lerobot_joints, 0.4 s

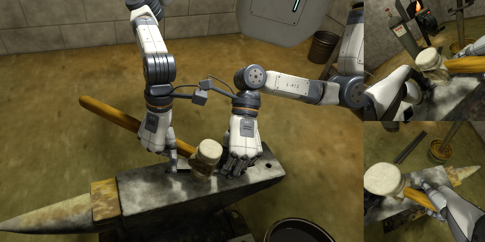R joints 56 30 -67 79 58 -74 53, 480 -90 16, -42 21 -88, 90 -5 -44, 0, tips 65 96 78, 21 31 75, 5 29 63, -12 29 56, -27 33 62. L joints 28 15 -58 100 -13 -91 90, 468 44 15, 21 -10 -97, -84 -53 -13, 5, tips 16 -37 124, 23 -56 125, 6 -57 125, -10 -41 59, -22 -41 54. Torso joints 487. Camera 850 94 539, -64 -29 -71, -47 88 6
{"right_j1.pos": 55.6, "right_j2.pos": 30.3, "right_j3.pos": -66.8, "right_j4.pos": 79.2, "right_j5.pos": 57.9, "right_j6.pos": -74.2, "right_j7.pos": 52.7, "right_grip.pos": 0, "right_thumb_x.pos": 65.2, "right_thumb_y.pos": 96.5, "right_thumb_z.pos": 77.5, "right_index_x.pos": 21.2, "right_index_y.pos": 30.7, "right_index_z.pos": 74.6, "right_middle_x.pos": 4.9, "right_middle_y.pos": 29.0, "right_middle_z.pos": 62.5, "right_ring_x.pos": -11.9, "right_ring_y.pos": 29.4, "right_ring_z.pos": 56.3, "right_little_x.pos": -27.2, "right_little_y.pos": 33.3, "right_little_z.pos": 62.0, "left_j1.pos": 28.3, "left_j2.pos": 15.2, "left_j3.pos": -58.0, "left_j4.pos": 100.2, "left_j5.pos": -12.6, "left_j6.pos": -91.2, "left_j7.pos": 90.2, "left_grip.pos": 5, "left_thumb_x.pos": 16.5, "left_thumb_y.pos": -37.0, "left_thumb_z.pos": 123.9, "left_index_x.pos": 23.3, "left_index_y.pos": -56.4, "left_index_z.pos": 125.1, "left_middle_x.pos": 6.3, "left_middle_y.pos": -57.4, "left_middle_z.pos": 125.1, "left_ring_x.pos": -9.8, "left_ring_y.pos": -41.3, "left_ring_z.pos": 59.0, "left_little_x.pos": -21.9, "left_little_y.pos": -40.7, "left_little_z.pos": 53.5, "t1.pos": 486.9}

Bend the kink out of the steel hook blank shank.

{"right_j1.pos": 54.8, "right_j2.pos": 30.3, "right_j3.pos": -68.9, "right_j4.pos": 79.5, "right_j5.pos": 54.9, "right_j6.pos": -73.7, "right_j7.pos": 54.0, "right_grip.pos": 0, "right_thumb_x.pos": 64.5, "right_thumb_y.pos": 95.9, "right_thumb_z.pos": 79.3, "right_index_x.pos": 21.6, "right_index_y.pos": 30.7, "right_index_z.pos": 66.2, "right_middle_x.pos": 5.6, "right_middle_y.pos": 33.5, "right_middle_z.pos": 57.2, "right_ring_x.pos": -11.6, "right_ring_y.pos": 32.4, "right_ring_z.pos": 51.5, "right_little_x.pos": -27.1, "right_little_y.pos": 33.7, "right_little_z.pos": 58.7, "left_j1.pos": 28.3, "left_j2.pos": 15.1, "left_j3.pos": -58.1, "left_j4.pos": 99.9, "left_j5.pos": -12.7, "left_j6.pos": -91.1, "left_j7.pos": 90.3, "left_grip.pos": 0, "left_thumb_x.pos": 17.4, "left_thumb_y.pos": -41.1, "left_thumb_z.pos": 122.7, "left_index_x.pos": 22.7, "left_index_y.pos": -54.9, "left_index_z.pos": 124.7, "left_middle_x.pos": 6.1, "left_middle_y.pos": -54.6, "left_middle_z.pos": 124.1, "left_ring_x.pos": -9.8, "left_ring_y.pos": -41.3, "left_ring_z.pos": 60.0, "left_little_x.pos": -20.9, "left_little_y.pos": -40.7, "left_little_z.pos": 54.5, "t1.pos": 486.6}
